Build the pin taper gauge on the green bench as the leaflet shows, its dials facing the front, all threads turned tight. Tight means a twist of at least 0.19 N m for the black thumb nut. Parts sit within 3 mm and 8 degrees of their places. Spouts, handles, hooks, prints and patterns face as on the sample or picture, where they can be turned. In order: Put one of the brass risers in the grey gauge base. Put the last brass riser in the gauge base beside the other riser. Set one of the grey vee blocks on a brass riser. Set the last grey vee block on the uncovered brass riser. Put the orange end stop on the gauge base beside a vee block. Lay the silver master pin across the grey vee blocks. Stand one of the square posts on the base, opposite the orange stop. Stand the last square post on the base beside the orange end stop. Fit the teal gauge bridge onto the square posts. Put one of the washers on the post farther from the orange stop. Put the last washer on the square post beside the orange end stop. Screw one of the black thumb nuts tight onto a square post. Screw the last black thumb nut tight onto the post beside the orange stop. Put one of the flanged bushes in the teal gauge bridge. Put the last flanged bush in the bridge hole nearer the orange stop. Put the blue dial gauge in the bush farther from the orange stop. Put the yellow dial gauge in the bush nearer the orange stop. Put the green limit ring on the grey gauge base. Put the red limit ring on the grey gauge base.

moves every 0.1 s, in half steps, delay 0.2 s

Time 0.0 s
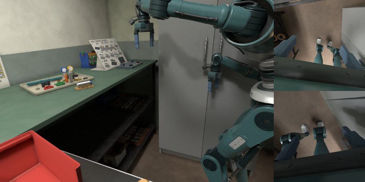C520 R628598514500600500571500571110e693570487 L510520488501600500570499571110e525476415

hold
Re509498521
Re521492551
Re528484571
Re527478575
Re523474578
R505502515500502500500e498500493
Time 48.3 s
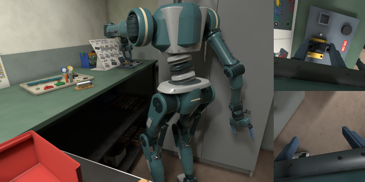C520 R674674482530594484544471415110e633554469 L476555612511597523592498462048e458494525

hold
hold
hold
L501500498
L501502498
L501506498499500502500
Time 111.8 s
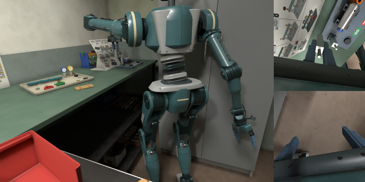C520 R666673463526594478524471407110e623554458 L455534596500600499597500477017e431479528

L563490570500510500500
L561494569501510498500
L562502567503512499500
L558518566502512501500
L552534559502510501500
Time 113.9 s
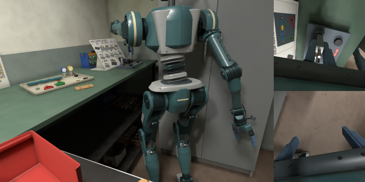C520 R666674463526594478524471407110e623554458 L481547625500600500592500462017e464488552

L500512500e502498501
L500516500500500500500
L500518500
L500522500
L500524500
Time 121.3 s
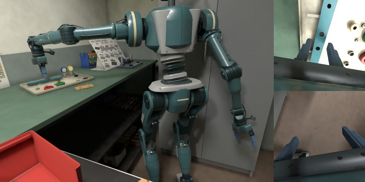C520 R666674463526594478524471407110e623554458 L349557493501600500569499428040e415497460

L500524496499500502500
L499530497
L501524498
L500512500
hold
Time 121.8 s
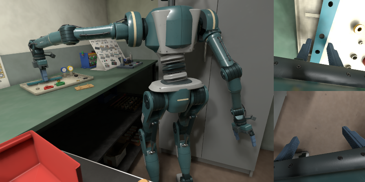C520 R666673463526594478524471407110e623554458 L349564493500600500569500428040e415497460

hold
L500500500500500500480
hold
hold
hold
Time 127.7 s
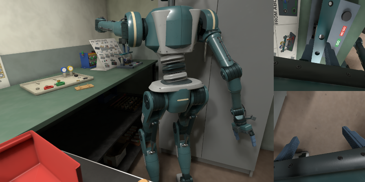C520 R666673463526594478524471407110e623554458 L473541605501600500592499462027e440483538

L500510500
L500512500
L500512500
L500508500
hold
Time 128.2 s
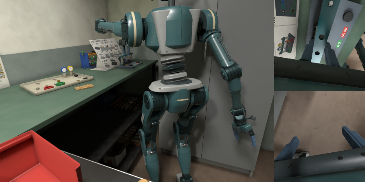C520 R666673463526594478524471407110e623554458 L473545605501600500592499462027e440485538

hold
L500500500500500500510
L500500500500500500509
hold
hold
hold
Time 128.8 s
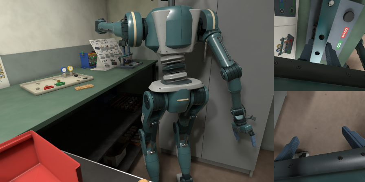C520 R666674463526594478524471407110e623554458 L473545605501600500592499462036e440485538

hold
L500484500e501486498
L497466497500500500495e500476496
L484448481
L466444461
L447460438
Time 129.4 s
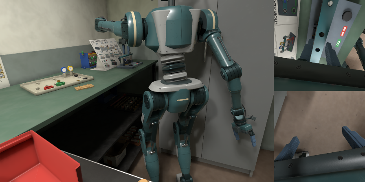C520 R666674463526594478524471407110e623554458 L472538604501600500592500462031e439481536

L435486423
L430504417
L430516417
L430524417e449514409
L430526417
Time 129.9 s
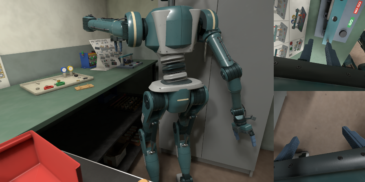C520 R666674463526594478524471407110e623554458 L453535582501600500592500462031e423482516

L431524419
L430526417
L431526417
L429524418
L429524418
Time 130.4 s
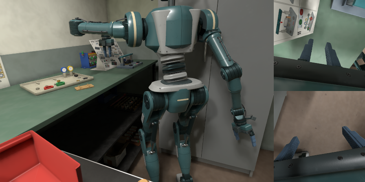C520 R666674463526594478524471407110e623554458 L434542559501600500592499462031e414488489

L431524419
L431526419
L431526419
L431524419
L431526419e524526423
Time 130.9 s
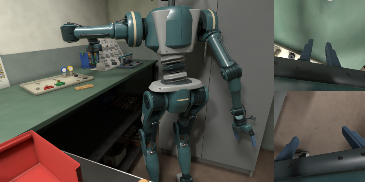C520 R666674463526594478524471407110e623554458 L417548538501600500592500462031e415495463

L431530419
L434534423
L446538436
L459538452
L478530474
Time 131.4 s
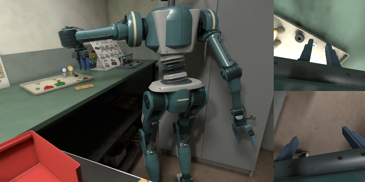C520 R666674463526594478524471407110e623554458 L398558516500600500592500462031e421500446

L492518493
L498508499
hold
hold
L502500501
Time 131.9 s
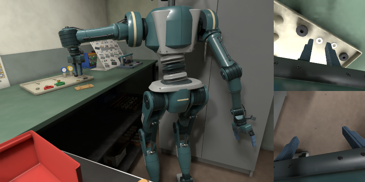C520 R666674463526594478524471407110e623554458 L396561514500600500592500462031e422500444

L502504501
L499518502
L499530502e498506506
L500526500
L500514500
hold
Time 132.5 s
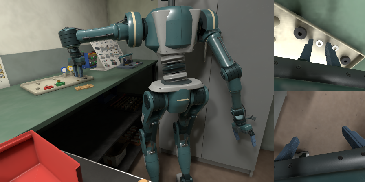C520 R666673463526594478524471407110e623554458 L396566514500600500592500462031e422501444

hold
L500502500500500500482
hold
hold
hold
hold
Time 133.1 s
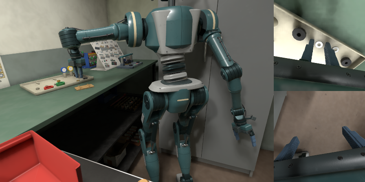C520 R666674463526594478524471407110e623554458 L397567514500600500592500462018e422501444

hold
hold
hold
L500486500
L503470503
L517452517
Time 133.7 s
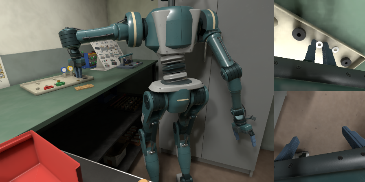C520 R666674463526594478524471407110e623554458 L396566514500600500592500462017e422501444

L534444535
L551450552
L561460563
L566468569
L569472570
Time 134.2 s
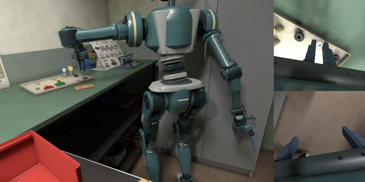C520 R666674463526594478524471407110e623554458 L405554523500600500592500462017e419499451

L570474573
L570474573
L569476570
L569476570
L569474572500500500500e498470587
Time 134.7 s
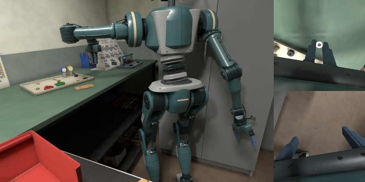C520 R666673463526594478524471407110e623554458 L426546544500600500592500462017e413494471

L569474572e504464589
L569474572
L569476570
L570476573
L570478573
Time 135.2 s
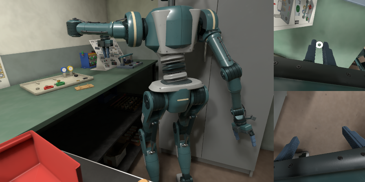C520 R666674463526594478524471407110e623554458 L445539564500600499592500462017e415485496

L570482573
L567488569e541480582
L555502556e535486563
L540514541
L520518521
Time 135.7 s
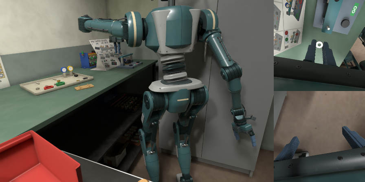C520 R666673463526594478524471407110e623554458 L461535582500600499592499462017e425480518

L503512508
L498506499
hold
hold
hold
